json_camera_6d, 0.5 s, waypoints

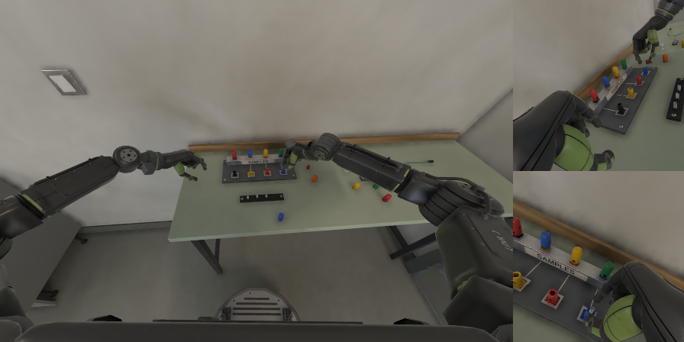R 121 -25 704, -31 65 70, -9 -75 65, 9, tips 15 29 124, 15 64 126, 6 43 74, -10 40 65, -22 40 59. L -214 7 641, 45 59 67, -58 76 -29, 22, tips 15 -21 124, 15 -73 125, 6 -44 74, -10 -40 66, -21 -39 60. Base. Camera 579, 0 -66 -75
{"right": {"position": [0.121, -0.025, 0.704], "rotation": [-0.947, -0.136, -0.291, -0.093, -0.751, 0.654], "gripper": 0.009, "thumb": [0.015, 0.029, 0.124], "index": [0.015, 0.064, 0.126], "middle": [0.006, 0.043, 0.074], "ring": [-0.010, 0.040, 0.065], "little": [-0.022, 0.040, 0.059]}, "left": {"position": [-0.214, 0.007, 0.641], "rotation": [0.679, 0.258, -0.688, -0.579, 0.763, -0.286], "gripper": 0.022, "thumb": [0.015, -0.021, 0.124], "index": [0.015, -0.073, 0.125], "middle": [0.006, -0.044, 0.074], "ring": [-0.010, -0.040, 0.066], "little": [-0.021, -0.039, 0.060]}, "base": [0.000, 0.000, 0.000]}

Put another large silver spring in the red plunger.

{"right": {"position": [0.066, 0.042, 0.634], "rotation": [-0.947, -0.197, -0.253, -0.020, -0.750, 0.661], "gripper": 0.010, "thumb": [0.015, 0.029, 0.124], "index": [0.015, 0.065, 0.126], "middle": [0.006, 0.043, 0.074], "ring": [-0.010, 0.040, 0.065], "little": [-0.021, 0.039, 0.060]}, "left": {"position": [-0.214, 0.007, 0.641], "rotation": [0.679, 0.258, -0.687, -0.579, 0.763, -0.286], "gripper": 0.022, "thumb": [0.015, -0.021, 0.124], "index": [0.015, -0.073, 0.125], "middle": [0.006, -0.044, 0.074], "ring": [-0.010, -0.041, 0.065], "little": [-0.021, -0.039, 0.060]}, "base": [0.000, 0.000, 0.000]}
